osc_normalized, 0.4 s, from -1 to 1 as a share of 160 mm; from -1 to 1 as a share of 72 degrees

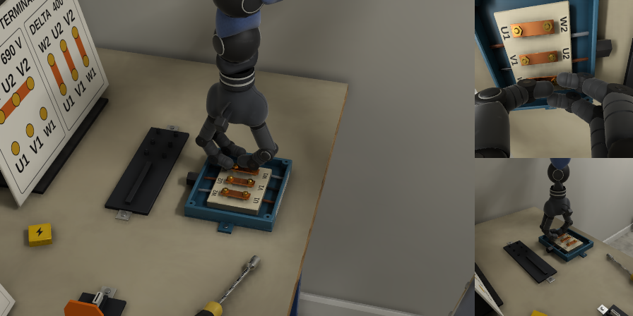R 702 -213 833, 0 -4 -100, 97 26 -1, 0, tips 0 -12 159, 15 13 161, -15 1 156. Base. Camera -25 680 1718, 50 -62 -60, -77 -64 2

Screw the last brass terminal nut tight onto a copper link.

[-0.010, -0.003, -0.001, 0.003, -0.004, -0.168, 1.00, 0.000, 0.000, 0.000, 0.000, 0.000, 0.000, 0.000, 0.000, 0.000, 0.000, 0.000, 0.000]
